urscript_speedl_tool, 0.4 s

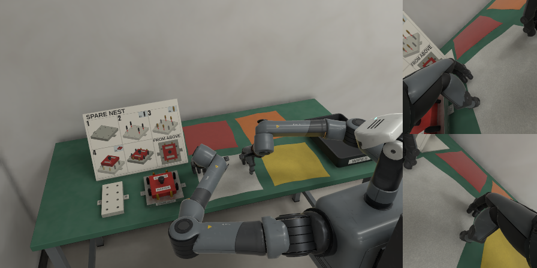R 158 933 1060, 0 100 1, -23 0 97, 51, tips 17 13 124, 27 80 125, 6 81 125, -16 81 121. L -42 931 1011, 0 100 -1, 24 -1 -97, 51, tips 17 -13 124, 27 -80 125, 6 -81 125, -16 -81 121. Base. Camera 1778, -3 58 82, 100 6 0

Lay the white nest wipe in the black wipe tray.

speedl(in_tool([0.000, 0.001, 0.003, 0.00, 0.00, 0.00]), a=5) # right
rq_move(119) # right
set_thumb([0.000, 0.000, 0.000]) # right
set_index([0.000, 0.000, 0.000]) # right
set_middle([0.000, 0.000, 0.000]) # right
set_ring([0.000, 0.000, 0.000]) # right
speedl(in_tool([0.001, 0.000, 0.005, 0.00, 0.00, 0.00]), a=5) # left
rq_move(118) # left
set_thumb([0.000, 0.000, 0.000]) # left
set_index([0.000, 0.000, 0.000]) # left
set_middle([0.000, 0.000, 0.000]) # left
set_ring([0.000, 0.000, 0.000]) # left
set_base([0.000, 0.000, 0.000])
